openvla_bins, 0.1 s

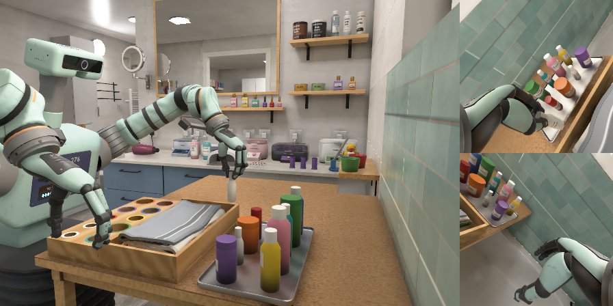R -205 110 425, 1 99 13, 94 4 -33, 66, tips 13 0 104, 18 78 105, 3 78 105. L 6 52 775, 1 99 13, -83 -7 55, 5, tips 13 -28 104, 18 -48 106, 4 -44 105. Base. Camera 307, 0 -99 -14

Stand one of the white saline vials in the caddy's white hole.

128 128 128 128 128 128 209 128 128 128 128 128 128 128 128 128 116 129 124 128 130 129 0 128 128 128 128 128 128 128 128 128 128 128 128
